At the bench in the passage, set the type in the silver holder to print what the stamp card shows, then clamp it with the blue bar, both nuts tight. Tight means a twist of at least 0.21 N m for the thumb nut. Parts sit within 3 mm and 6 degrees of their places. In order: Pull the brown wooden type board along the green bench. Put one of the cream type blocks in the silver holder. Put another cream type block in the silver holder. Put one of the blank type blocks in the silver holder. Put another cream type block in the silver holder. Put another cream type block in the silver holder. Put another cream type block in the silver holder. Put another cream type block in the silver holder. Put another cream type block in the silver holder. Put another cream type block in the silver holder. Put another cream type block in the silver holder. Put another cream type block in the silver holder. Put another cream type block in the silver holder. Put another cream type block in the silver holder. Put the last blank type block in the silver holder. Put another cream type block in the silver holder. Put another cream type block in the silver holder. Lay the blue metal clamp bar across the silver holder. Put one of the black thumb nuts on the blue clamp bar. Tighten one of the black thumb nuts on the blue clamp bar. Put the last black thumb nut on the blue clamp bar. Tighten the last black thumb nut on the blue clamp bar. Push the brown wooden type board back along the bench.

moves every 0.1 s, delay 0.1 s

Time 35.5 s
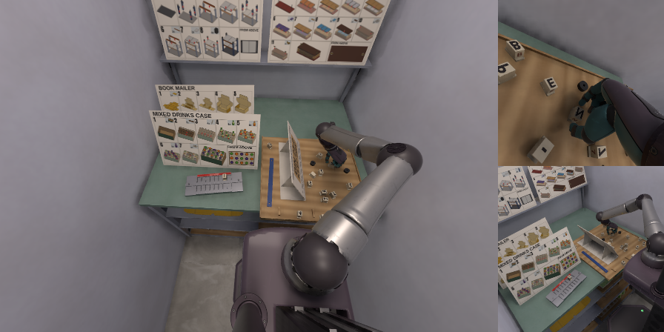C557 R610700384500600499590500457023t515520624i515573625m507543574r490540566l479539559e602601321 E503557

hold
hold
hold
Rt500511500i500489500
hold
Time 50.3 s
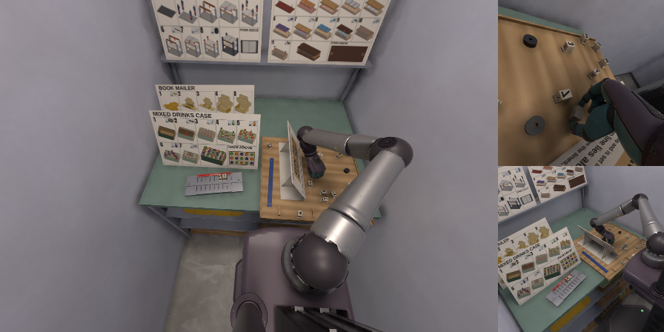C557 R582701369500600500561500421017t515525624i515570626m507543574r490540566l478539560e597600326 E503557

Rt500501500
Rt501505498i501492498m500500499r500500499l501500499
Rt502514496i502487496m500500497r500500497l501500497
Rt502519494i503483494
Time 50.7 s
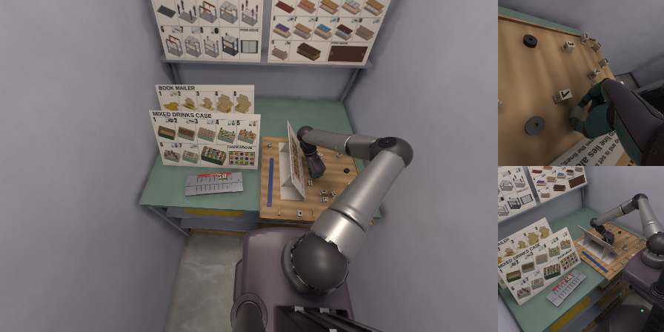C557 R582701369500600500561500421010t515530624i516565625m507543573r490540565l479539559e597600326 E503557

Rm500500497r500500497l501500497
R500497499i502483494m500500497r500500497l501501497
R500493499m500500497r500500497
R499487499t502518494m500500497r500500497l500500498
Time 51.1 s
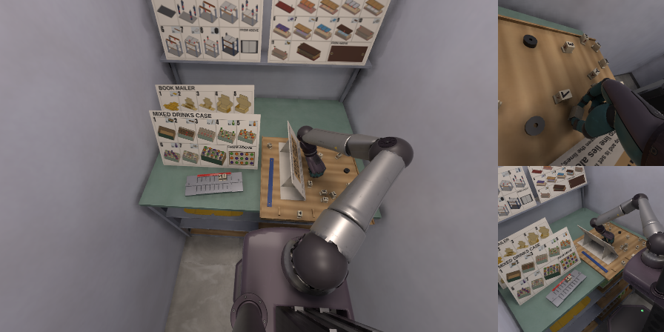C557 R582700369500600500561500421008t515531624i516564625m507543569r491540561l480539555e597600325 E503557

R499480499m500500497r500500497l500500498
R500476499
R500476499m500500497r499501498l500501498
R500481499
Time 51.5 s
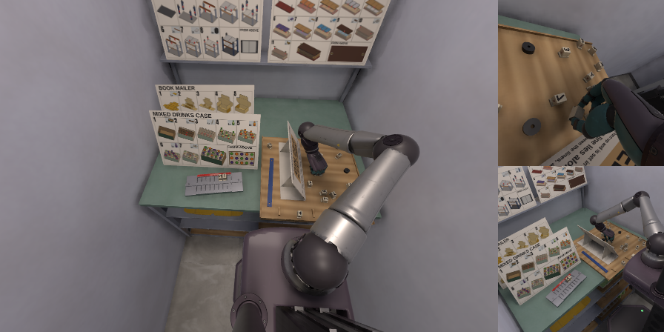C557 R582694369500600500561500421008t515531624i515564625m507543566r491540558l479540553e597596324 E503557

hold
Rm500501498r500501499l500501499
hold
hold
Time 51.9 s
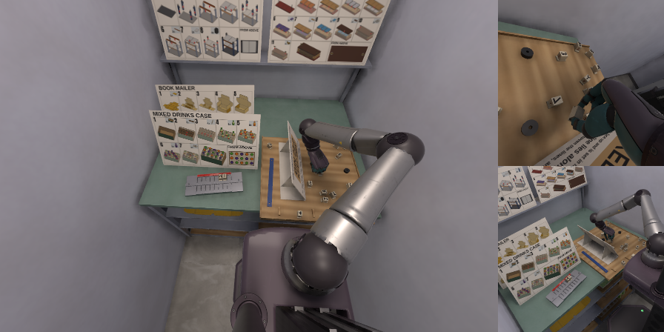C557 R582690369500600500561500421009t515531624i515564625m507544563r490541557l478541552e597593323 E503557

R500493499500498500500m500501500r500502499l500501499
R498485499500495500500
R494471499500490500500
R488460498501485500500
